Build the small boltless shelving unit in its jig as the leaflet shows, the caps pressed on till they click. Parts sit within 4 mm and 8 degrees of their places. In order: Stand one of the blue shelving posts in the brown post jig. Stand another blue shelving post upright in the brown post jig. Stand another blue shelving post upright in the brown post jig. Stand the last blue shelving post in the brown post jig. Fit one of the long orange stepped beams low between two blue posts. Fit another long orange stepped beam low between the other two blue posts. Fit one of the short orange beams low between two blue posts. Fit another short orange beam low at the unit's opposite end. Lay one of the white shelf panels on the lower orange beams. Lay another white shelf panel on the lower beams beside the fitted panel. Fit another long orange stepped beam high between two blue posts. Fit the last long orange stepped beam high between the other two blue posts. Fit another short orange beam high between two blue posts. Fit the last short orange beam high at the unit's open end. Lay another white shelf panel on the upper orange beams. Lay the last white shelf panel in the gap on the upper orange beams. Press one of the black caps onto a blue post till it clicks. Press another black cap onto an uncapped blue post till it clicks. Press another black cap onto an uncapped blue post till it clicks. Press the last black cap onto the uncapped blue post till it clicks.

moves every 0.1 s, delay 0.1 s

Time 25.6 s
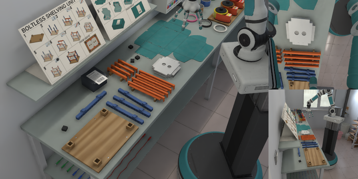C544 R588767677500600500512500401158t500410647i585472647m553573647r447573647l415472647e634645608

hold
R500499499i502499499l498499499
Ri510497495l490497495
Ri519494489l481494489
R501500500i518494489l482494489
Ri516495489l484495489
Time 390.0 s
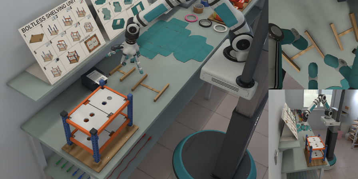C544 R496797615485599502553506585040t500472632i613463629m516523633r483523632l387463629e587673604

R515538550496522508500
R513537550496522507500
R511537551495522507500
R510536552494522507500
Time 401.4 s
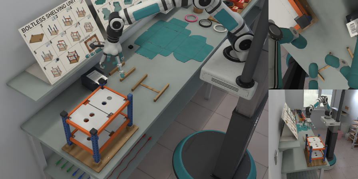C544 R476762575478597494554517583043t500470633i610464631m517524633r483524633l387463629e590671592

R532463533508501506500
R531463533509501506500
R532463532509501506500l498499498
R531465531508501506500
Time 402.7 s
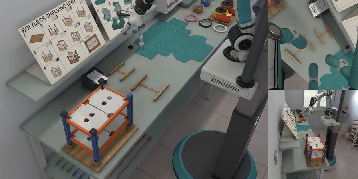C544 R497735600463592515554508584043t500470633i611464631m517524633r483524633l387463629e620655597

R502507500e500509500
R501510501e500513500
R501513501e500515500
R502517501e500518500
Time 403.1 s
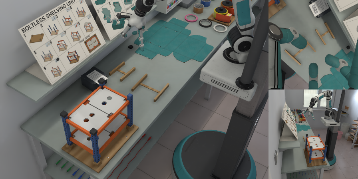C544 R497739600463592515554508584043t500470633i611464631m517524633r483524633l387463629e620660597

R502519500e500520500
R502522500e499521500
R502525500e498521500
R501524501e499521500
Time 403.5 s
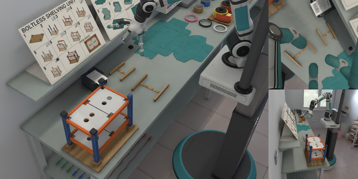C544 R497749600463592515554508584043t500470633i611464631m517524633r483524633l387463629e620669597

R501521501e499521500
R502519500e500521500
R502519500e500521500
R502519500e500521500
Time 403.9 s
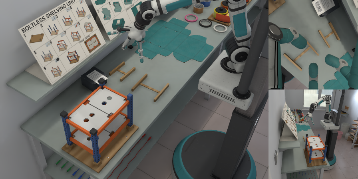C544 R497758600463592515554509584043t500470633i611464631m517524633r483524633l387463629e620678597

R501519501e500521500
R502520500e500521500
R502520500e500521500
R502520500e500521500
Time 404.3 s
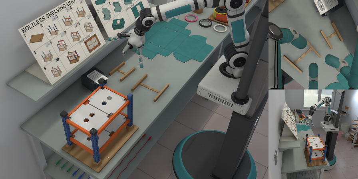C544 R497766600463592515554509584043t500470633i611464631m517524633r483524633l387463629e620685597

R501519501e499521500
R501519501e500521500
R501520500e500521500
R502520500e500521500
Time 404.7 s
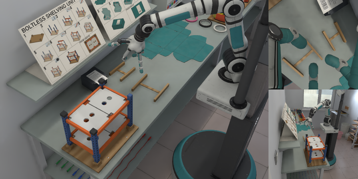C544 R497775600463592515554509584043t500470633i611464631m517524633r483524633l387463629e620694597

R502519500e500521500
R502519501e500521500
R501519501e500521500
R501520500e499521500
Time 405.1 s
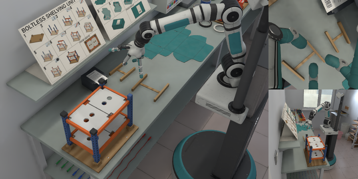C544 R498785600463592515554508584043t500470633i611464631m517524633r483524633l387463629e620705597

R501520500e499521500
R502520500e500521500
R502520501e500521500
R501520500e500521500
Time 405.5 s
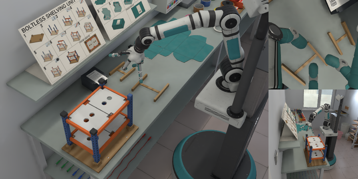C544 R498794600463592515554508584043t500470633i611464631m517524633r483524633l387463629e620714597

R501519500e500521500
R501520500e500521500
R502519501e500521500
R502519501e500521500
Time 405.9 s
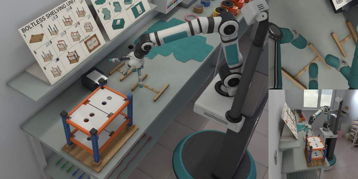C544 R497803600463592515554509584043t500470633i611464631m517524633r483524633l387463629e620723597

R501519500e500521500
R501520500e499521500
R501520500e500521500
R502520501e500521500
